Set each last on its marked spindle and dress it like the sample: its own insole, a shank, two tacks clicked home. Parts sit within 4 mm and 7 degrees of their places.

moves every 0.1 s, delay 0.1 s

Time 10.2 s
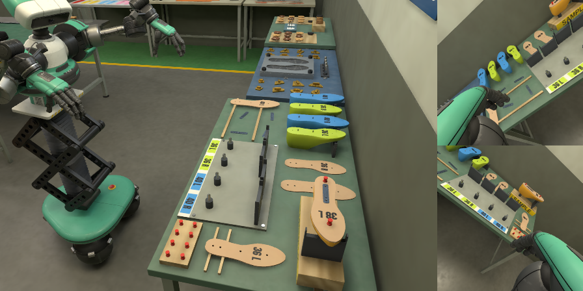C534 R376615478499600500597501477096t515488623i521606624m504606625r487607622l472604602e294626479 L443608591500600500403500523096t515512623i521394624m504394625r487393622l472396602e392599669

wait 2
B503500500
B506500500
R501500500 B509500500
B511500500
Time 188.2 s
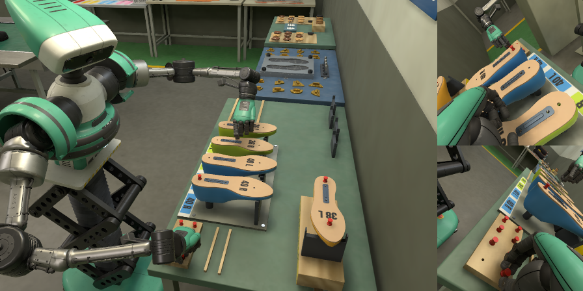C534 R468690398501600507523493597009t515533625i524557626m506556626r490540566l478539559e383642366 L514659505500600500524500597013t517473607i517434608m506457574r490460566l478461559e460624578

Ri500494500
R500495500t500508498i499499499m500499499r500500499
R500486499t501513497i498498498m500498498r500500497l501500498
R504478502t501514496i498497497m500497497
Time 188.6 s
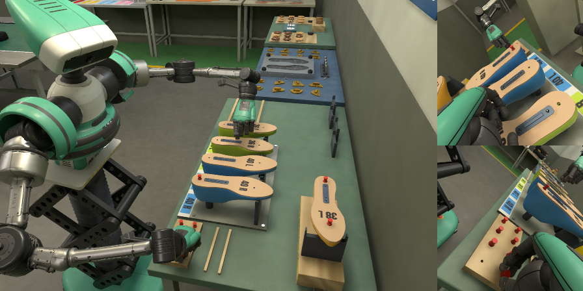C534 R468687398501600507523493597004t515535624i524555626m506554625r490540565l478539559e383642366 L515659505500600500524500597013t517473607i517434608m506457574r490460566l478461559e460624578

R511474509500502500500t501513496i498494497m499494497r500500497l501501497
R520474517500504500500t501511497i499492497r500500497
R529475524500505500500r500500497l501500498
R535475528500506500500t500510497r500500497l500500498
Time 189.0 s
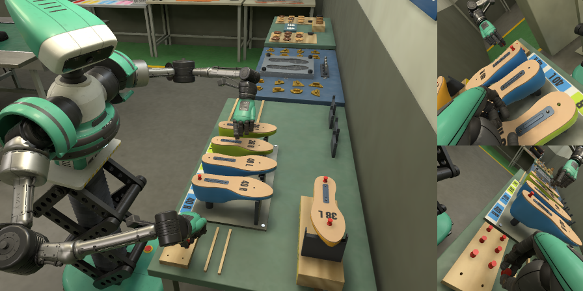C534 R476677404502600507527493596002t516537624i524554625m505554625r490540561l479540556e391642368 L514659505500600500524500597013t517473607i517434608m506457574r490460566l478461559e460624578

R537475529500507500500
R537475529500507500500i498495498r500501497l500500498
R537475529500507499500
R537475530500507499500r500501498l500501498
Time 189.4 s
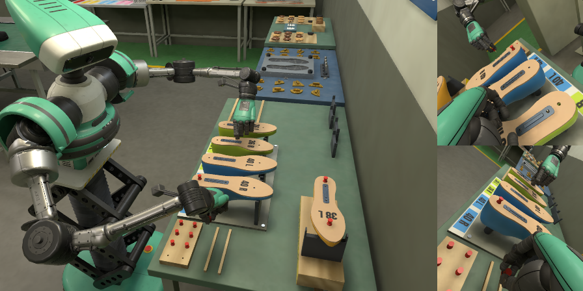C534 R492667416502600506537493593002t516537624i524554625m505554625r490541558l479540553e407643374 L515659505500600500524500597013t517473607i517434608m506457574r490460566l478461559e460624578

R536475530500507499500
R536475529500507500500t500511496m501495497r499501498l500501498
R537475529500507500500
R536476529500507499500
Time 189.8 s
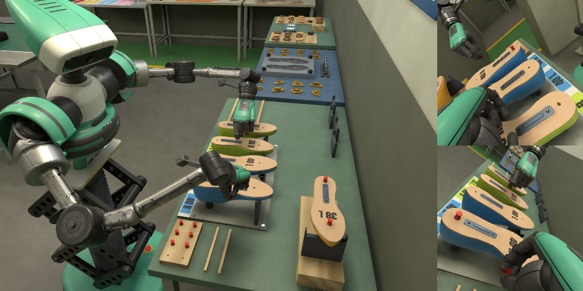C534 R507656429502600506546494589002t516538624i524555625m506554625r490541556l478541551e422638384 L515659505500600500524500597013t517473607i517434608m506457574r490460566l478461559e460624578

R535477528500507499500r500502499l500501500
R530486524500506499500
R524499519500504499500
R516511512500503499500
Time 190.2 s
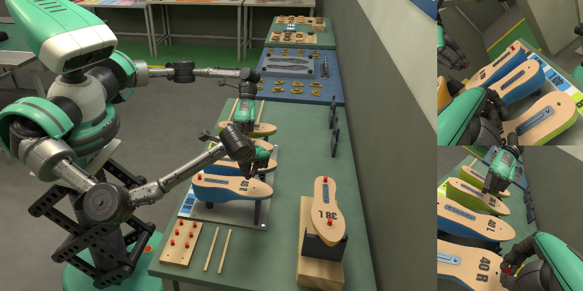C534 R519650438503600506553494585001t516538624i524555625m507554625r490543556l478542551e431633392 L515659505500600500524500597013t517473607i517434608m506457574r490460566l478461559e460624578

R509517506500502499500
R503515502
R500508500
hold
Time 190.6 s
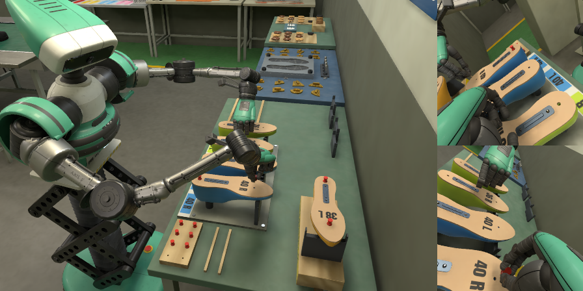C534 R522656441504600506554493584001t516538624i524555625m507554625r490543556l478542551e433634396 L515659505500600500524500597013t517473607i517434608m506457574r490460566l478461559e460624578

hold
hold
R499503499
R499507499
R499510499
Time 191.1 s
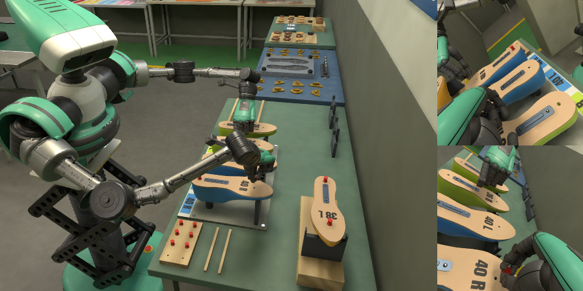C534 R522657441504600506554493584001t516539624i524555625m507554625r490543556l478542551e433635396 L515659505500600500524500597013t517473607i517434608m506457574r490460566l478461559e460624578

R499510500e497502498
R500510500e498501498
R500509500
hold
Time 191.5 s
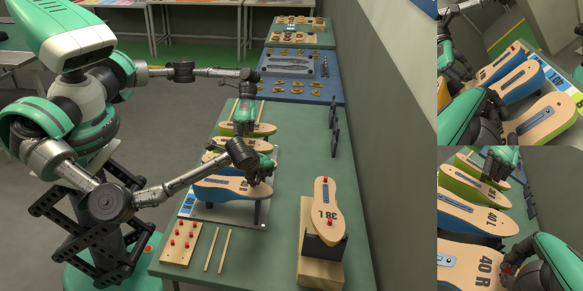C534 R522661441504600506554493584001t516539624i524555625m507554625r490543556l478542551e432636395 L515659505500600500524500597013t517473607i517434608m506457574r490460566l478461559e460624578

hold
R499500500
hold
Rt500507498i499495499m499496499
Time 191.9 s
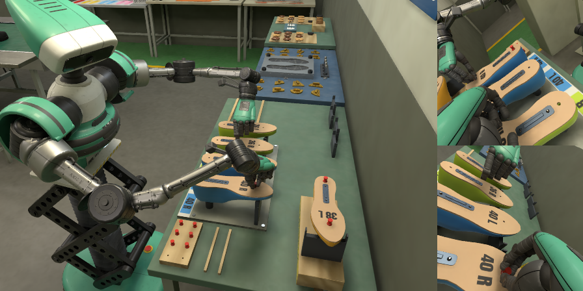C534 R522662441504600506554493584001t516539624i524555625m507555625r490543556l478542551e432636395 L515659505500600500524500597013t517473607i517434608m506457574r490460566l478461559e460624578

Rt500502499i499498499m500499499
Rt500499500i500501500m500501500
Rt500499500m501502500
Rt500498500i500502500m500502500
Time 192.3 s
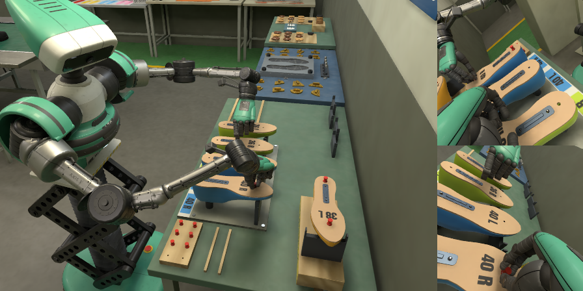C534 R522663441504600506554493584003t516537624i525557626m506555625r490543556l478542551e432636395 L515659505500600500524500597013t517473607i517434608m506457574r490460566l478461559e460624578

Rt500497500i500502500m500503500
Ri499503499m500504500
Rt500499500
Rm501503500
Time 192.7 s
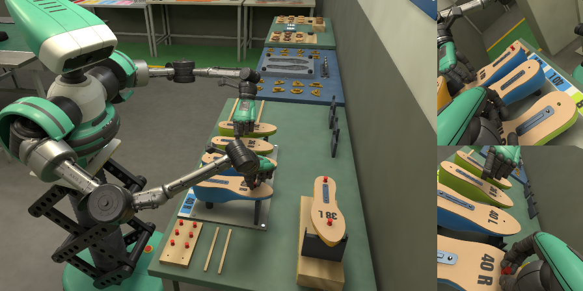C534 R522663441504600506554493584009t516535624i524559625m506559625r490543556l478542551e432636395 L515659505500600500524500597013t517473607i517434608m506457574r490460566l478461559e460624578

R500495500i500501500m500502500r500499502l500499501
R500492500t499499500m500501500r500496503l501498505
R500491501497500502500t499498500r500499505l500499503
R501492501494500504500r500499504l501498505
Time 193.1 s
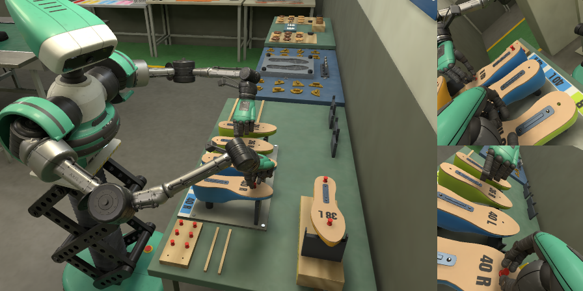C534 R522661440503600505554494584011t516535624i524561625m506561625r490541558l478540554e433635395 L515659505500600500524500597013t517473607i517434608m506457574r490460566l478461559e460624578

R501495501r500501505l501499504
hold
Rr500500503
Rt500501500i500499500m500498500r500499503l500500502
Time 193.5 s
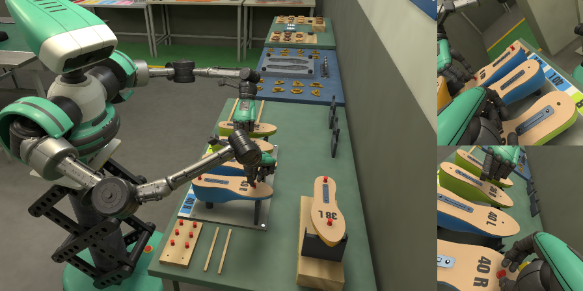C534 R522659441500600500555500584013t515533624i524561625m506561625r490541564l479539558e434633397 L515659505500600500524500597013t517473607i517434608m506457574r490460566l478461559e460624578

Rt500503500i500496500m500496500l500500501
Rm500496500
Rt499503500i500496500m500496500
Rt499503500i500496500m500496500
